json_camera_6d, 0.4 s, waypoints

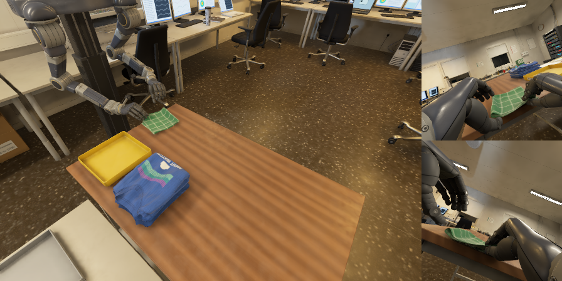R -367 -141 1168, 83 54 14, 38 -38 -84, 0, tips 15 39 126, 22 50 126, 4 50 126, -12 45 121, -28 49 109. L -322 -242 1217, 17 98 -6, -55 14 83, 51, tips 15 -14 124, 21 -79 126, 4 -80 125, -13 -80 122, -28 -82 109. Base. Camera 1514, 1 -73 -68
{"right": {"position": [-0.367, -0.141, 1.168], "rotation": [0.398, -0.753, 0.524, 0.384, -0.382, -0.841], "gripper": 0.000, "thumb": [0.015, 0.039, 0.126], "index": [0.022, 0.050, 0.126], "middle": [0.004, 0.050, 0.126], "ring": [-0.012, 0.045, 0.121], "little": [-0.028, 0.049, 0.109]}, "left": {"position": [-0.322, -0.242, 1.217], "rotation": [-0.821, 0.108, -0.561, -0.547, 0.139, 0.826], "gripper": 0.051, "thumb": [0.015, -0.014, 0.124], "index": [0.021, -0.079, 0.126], "middle": [0.004, -0.080, 0.125], "ring": [-0.013, -0.080, 0.122], "little": [-0.028, -0.082, 0.109]}, "base": [0.000, 0.000, 0.000]}

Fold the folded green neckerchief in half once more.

{"right": {"position": [-0.367, -0.152, 1.157], "rotation": [0.406, -0.764, 0.501, 0.419, -0.332, -0.845], "gripper": 0.000, "thumb": [0.017, 0.062, 0.117], "index": [0.020, 0.040, 0.121], "middle": [0.005, 0.044, 0.123], "ring": [-0.012, 0.045, 0.121], "little": [-0.028, 0.049, 0.109]}, "left": {"position": [-0.322, -0.242, 1.217], "rotation": [-0.821, 0.107, -0.561, -0.547, 0.139, 0.826], "gripper": 0.051, "thumb": [0.015, -0.013, 0.124], "index": [0.021, -0.080, 0.125], "middle": [0.004, -0.080, 0.125], "ring": [-0.013, -0.081, 0.122], "little": [-0.028, -0.082, 0.109]}, "base": [0.000, 0.000, 0.000]}
